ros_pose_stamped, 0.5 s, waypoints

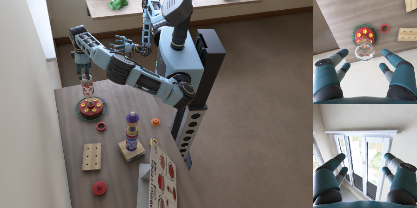R 331 -475 186, 92 -40 0, 40 92 0, 85, tips 18 -51 131, 19 51 131, -19 50 131, -19 -50 131. L 489 -66 315, 0 0 -100, 5 100 0, 72, tips 19 44 131, 19 -44 131, -19 -44 131, -19 44 131. Base. Camera 343 846 1162, -17 -61 -77, -98 15 10
right_pose: {position: {x: 0.3305, y: -0.4749, z: 0.1859}, orientation: {x: 0.146, y: 0.691, z: -0.145, w: 0.692}}
right_gripper: {position: 0.0848}
right_thumb: {thumb_x: 0.0183, thumb_y: -0.0505, thumb_z: 0.1312}
right_index: {index_x: 0.0186, index_y: 0.0505, index_z: 0.1311}
right_middle: {middle_x: -0.0186, middle_y: 0.0504, middle_z: 0.1311}
right_ring: {ring_x: -0.0186, ring_y: -0.0501, ring_z: 0.1314}
left_pose: {position: {x: 0.4886, y: -0.0662, z: 0.3147}, orientation: {x: -0.024, y: -1.000, z: 0.000, w: 0.001}}
left_gripper: {position: 0.0718}
left_thumb: {thumb_x: 0.0187, thumb_y: 0.0440, thumb_z: 0.1312}
left_index: {index_x: 0.0186, index_y: -0.0440, index_z: 0.1314}
left_middle: {middle_x: -0.0186, middle_y: -0.0435, middle_z: 0.1312}
left_ring: {ring_x: -0.0186, ring_y: 0.0440, ring_z: 0.1309}
base: {forward: 0.0000, left: 0.0000, turn_left: 0.000}

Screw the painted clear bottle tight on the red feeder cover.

right_pose: {position: {x: 0.3305, y: -0.4745, z: 0.1861}, orientation: {x: 0.146, y: 0.692, z: -0.146, w: 0.692}}
right_gripper: {position: 0.0852}
right_thumb: {thumb_x: 0.0183, thumb_y: -0.0507, thumb_z: 0.1312}
right_index: {index_x: 0.0186, index_y: 0.0509, index_z: 0.1311}
right_middle: {middle_x: -0.0186, middle_y: 0.0507, middle_z: 0.1311}
right_ring: {ring_x: -0.0186, ring_y: -0.0511, ring_z: 0.1313}
left_pose: {position: {x: 0.4883, y: -0.0682, z: 0.2967}, orientation: {x: 0.038, y: -0.999, z: 0.000, w: 0.001}}
left_gripper: {position: 0.0601}
left_thumb: {thumb_x: 0.0187, thumb_y: 0.0366, thumb_z: 0.1307}
left_index: {index_x: 0.0186, index_y: -0.0352, index_z: 0.1309}
left_middle: {middle_x: -0.0186, middle_y: -0.0345, middle_z: 0.1308}
left_ring: {ring_x: -0.0186, ring_y: 0.0346, ring_z: 0.1304}
base: {forward: -0.0001, left: 0.0001, turn_left: 0.000}
